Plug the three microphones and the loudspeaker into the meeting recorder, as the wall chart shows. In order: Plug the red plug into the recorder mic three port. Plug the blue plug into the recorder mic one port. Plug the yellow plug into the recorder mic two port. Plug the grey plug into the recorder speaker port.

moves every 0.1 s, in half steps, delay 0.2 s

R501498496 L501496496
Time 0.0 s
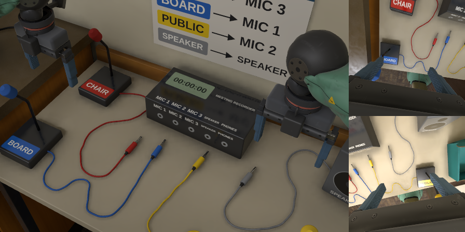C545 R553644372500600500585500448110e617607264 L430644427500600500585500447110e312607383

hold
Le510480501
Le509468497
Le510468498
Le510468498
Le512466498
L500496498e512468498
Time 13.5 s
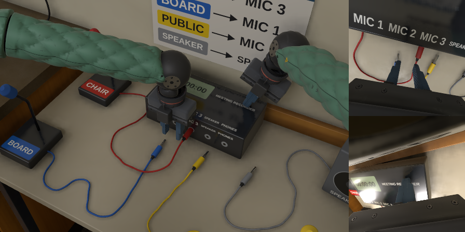C545 R547682442470594518580535452000e583601310 L496690421500600501587500450031e377599407

L474496486
L491498493
hold
hold
L500512498
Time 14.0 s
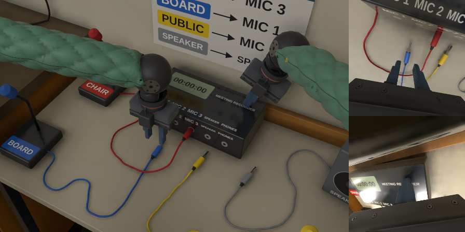C545 R547682442470594518580535452000e583601310 L487689417500600501588501452031e366598405

L500530498498500500500
L500552498
L500562498e516534513
L500552498500498500500e517528511
L500530498e517514507
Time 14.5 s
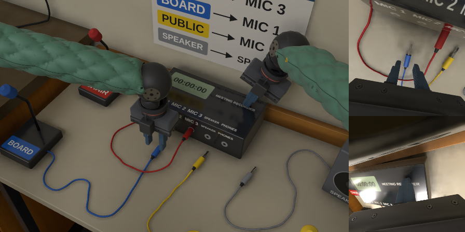C545 R547682442470594518580535452000e583601310 L487697417500600500588500452031e367601406

Le514508504
L503500496
L500498498500500500469
hold
hold
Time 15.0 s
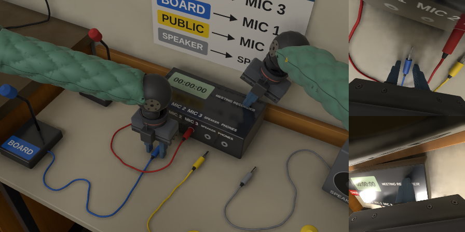C545 R547682442470594518580535452000e583601310 L487703417500600500588500453031e369604407

hold
hold
hold
L499484506500502500500
L493472517502504500500
L482466540502506500500
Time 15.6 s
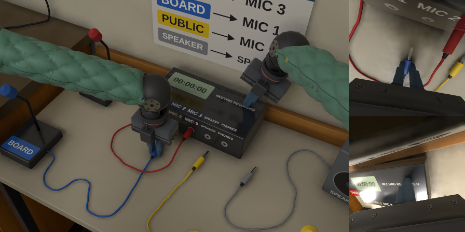C545 R547682442470594518580535452000e583601310 L487703417500600499588500453014e369604407

L475468561500506500500
L477478559500504500500e490508501
L488490541e504506503
L497496520e510504503
Le510506503
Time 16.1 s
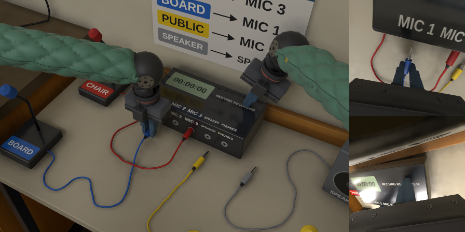C545 R547682442470594518580535452000e583601310 L482697430500600500586500449014e363604406

hold
L500498498500502500500
hold
hold
L502498500
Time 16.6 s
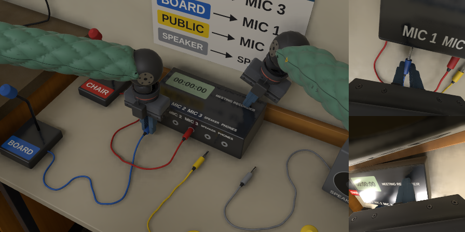C545 R547682442470594518580535452000e583601310 L482697432500600500586500448014e363603406

L505498505
L507498509
L508498511
L510496514
L514496516
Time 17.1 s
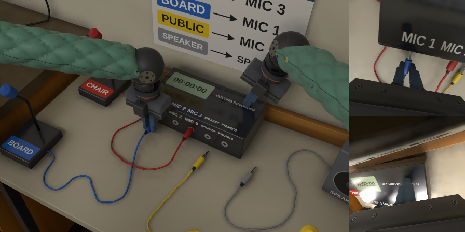C545 R547682442470594518580535452000e583601310 L482697433500600500586500448014e364604406

L515498520
L515498522e529506506
L515498522502500498500e527506506
L517498525e525508506
R498522498 L513498518
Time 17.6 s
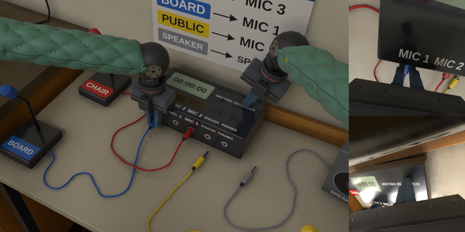C545 R547682442470594518580535452000e583601310 L485697438499600499586500448014e368604407

L508498511
L504498503
L499498496
L499496494
hold
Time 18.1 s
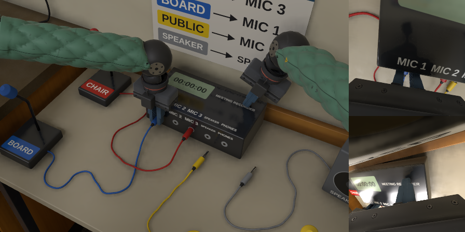C545 R547682442470594518580535452000e583602310 L486697440500600499586500448014e370604407

hold
L501496494500500500517
hold
hold
hold
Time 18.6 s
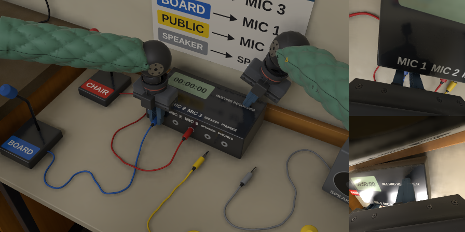C545 R547682442470594518580535452000e583601310 L486697440500600500586500449024e369604407

L503488494
L510470489
L527458470
L549458445500502500500e544480503
L565468427500504500500e560478503
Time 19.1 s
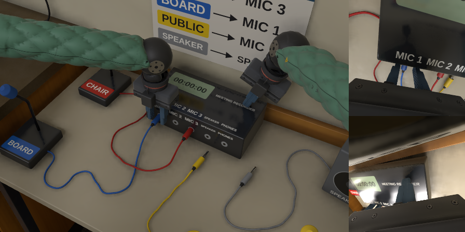C545 R547682442470594518580535452000e583601310 L488693438500600500586500449031e369603407

L573482420500506500500e568486504
L571496418500508500500e572496505
L571500420500508500500e574500505
L566504425500506500500e570504504
L549506445500504500500e556506502
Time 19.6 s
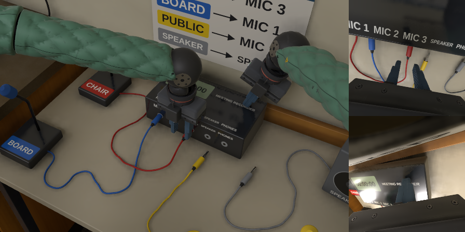C545 R547682442470594518580535452000e583601310 L505688418500600500583500444031e382597407

L529504466e538508502
Le520508503
hold
hold
L500498498500502500500
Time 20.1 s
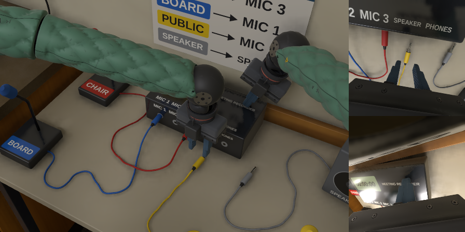C545 R547682442470594518580535452000e583601310 L514689408500600500582500442031e393596407

hold
hold
L502512498
L502530498
L500552498498500500500
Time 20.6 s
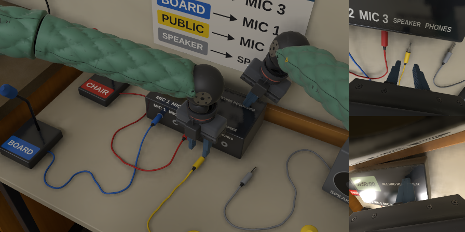C545 R547682442470594518580535452000e583601310 L514689408500600500581500441031e393596407

L500562498e521538509
L500552498
L502528498
L500512498
hold
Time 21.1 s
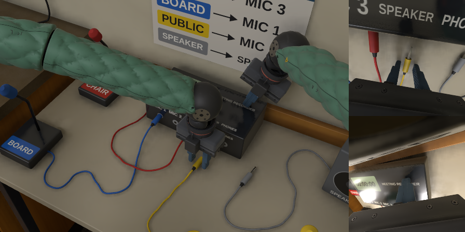C545 R547682442470594518580535452000e583601310 L515702408500600499581499441031e396602409

hold
L500496498500502500470
hold
hold
hold
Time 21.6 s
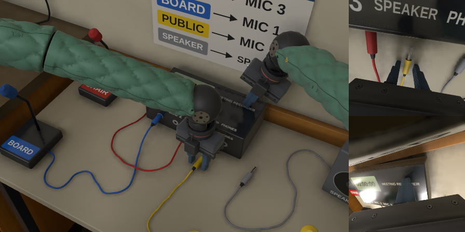C545 R547682442470594518580535452000e583601310 L514703408500600499581499441031e396604409

hold
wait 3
L498484500502498500500
L493468505
L476450515502496500500e481480495
L456446526500494500500
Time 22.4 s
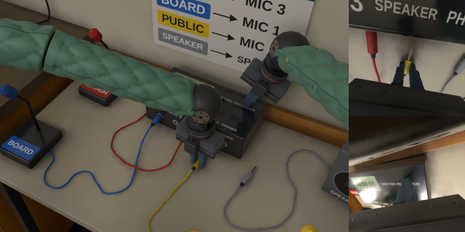C545 R547682442470594518580535452000e583601310 L514702408500600500581500441014e395603409

L440454540500492500500
L430474546500492502500
L430494552500492502500e446510498
L438512549500494500500e456516499
L460522537500496500500
